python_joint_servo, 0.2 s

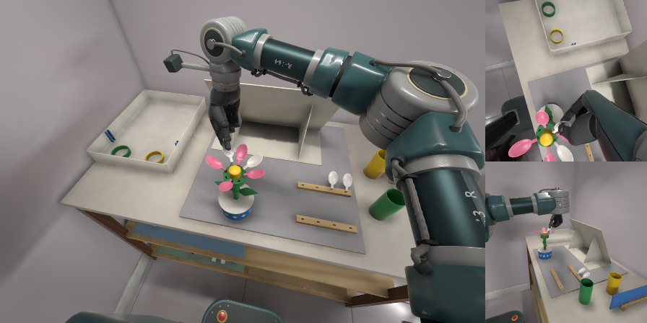R joints 98 3 -89 74 -74 96 -145, 452 125 226, -60 -35 -72, 54 48 -69, 0, tips 15 37 124, 17 52 126, 6 45 63, -10 43 56, -22 42 50. Torso joints 664. Base. Camera 129 15 579, 62 13 -78, 21 -98 0
arm.servo_j([1.714, 0.054, -1.549, 1.290, -1.289, 1.679, -2.524])
arm.gripper.move(0.000)
arm.move_thumb(0.015, 0.037, 0.124)
arm.move_index(0.017, 0.052, 0.126)
arm.move_middle(0.006, 0.045, 0.063)
arm.move_ring(-0.010, 0.043, 0.056)
arm.move_little(-0.022, 0.042, 0.050)
torso.move(0.664)
base.move(0.000, 0.000, 0.000)

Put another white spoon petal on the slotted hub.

arm.servo_j([1.719, 0.049, -1.557, 1.292, -1.297, 1.681, -2.518])
arm.move_thumb(0.018, 0.048, 0.120)
arm.move_index(0.018, 0.043, 0.122)
arm.move_middle(0.006, 0.045, 0.062)
arm.move_ring(-0.010, 0.042, 0.056)
